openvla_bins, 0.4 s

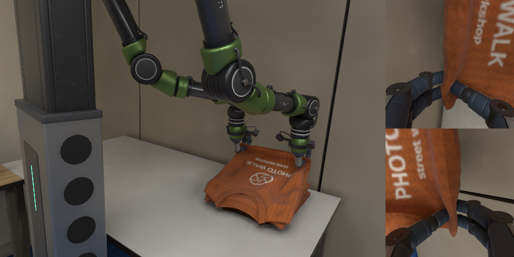R 405 116 1009, 38 59 71, 45 -79 41, 3, tips 0 -8 142, 12 11 145, -12 12 145. L 215 76 1144, 38 59 72, -46 79 -41, 2, tips 0 8 141, 12 -11 145, -12 -11 145. Base. Camera 510, 4 -97 -24

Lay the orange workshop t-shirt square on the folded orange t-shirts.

134 137 139 127 128 130 0 128 128 128 128 128 128 128 128 128 134 137 139 127 128 127 0 128 128 128 128 128 128 128 128 128 128 128 128
